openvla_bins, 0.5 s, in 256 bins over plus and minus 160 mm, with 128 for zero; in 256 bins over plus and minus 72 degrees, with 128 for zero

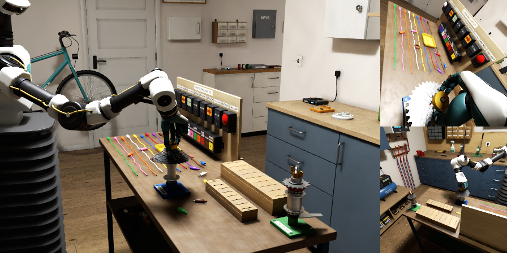R -65 61 1364, 0 97 25, 32 -24 91, 46, tips 15 16 124, 23 77 125, 6 77 125, -10 40 66, -22 40 59. Base. Camera 581, 1 -97 -25

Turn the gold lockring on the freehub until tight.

128 127 128 128 119 125 59 128 130 128 128 122 128 129 125 128 128 128 128 128 128 128 128 128 128
